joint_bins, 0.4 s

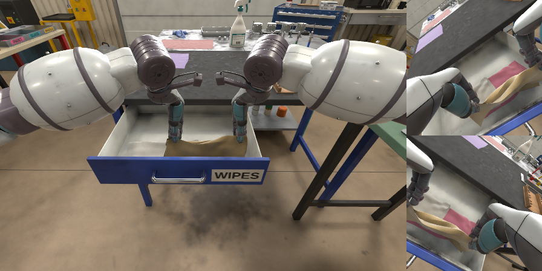R joints 119 44 -80 111 69 -88 66, 725 -115 849, -29 1 -96, 96 -2 -29, 0, tips 21 46 155, 30 65 156, 6 65 156. L joints 113 40 -72 110 65 -94 64, 726 88 848, -29 1 -96, -96 1 29, 0, tips 22 -49 154, 29 -67 155, 6 -64 154. Torso joints 276. Base. Head 0 40. Camera 264 0 1235, 77 0 -64, 0 -100 0

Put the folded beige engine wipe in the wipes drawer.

121 120 127 104 133 133 114 0 128 128 128 128 128 128 128 128 128 124 120 125 104 132 133 115 0 128 128 128 128 128 128 128 128 128 128 128 128 128 128 128
